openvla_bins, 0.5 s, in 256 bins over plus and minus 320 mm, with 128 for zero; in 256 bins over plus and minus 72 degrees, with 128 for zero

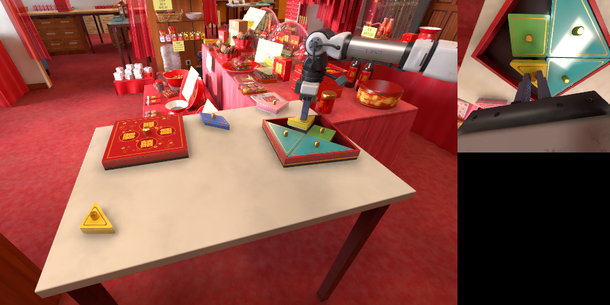R 254 -126 750, 1 80 60, -38 56 -74, 14. Base. Camera 441, -1 -79 -61

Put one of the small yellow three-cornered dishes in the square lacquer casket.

128 135 133 128 128 128 0 128 128 128
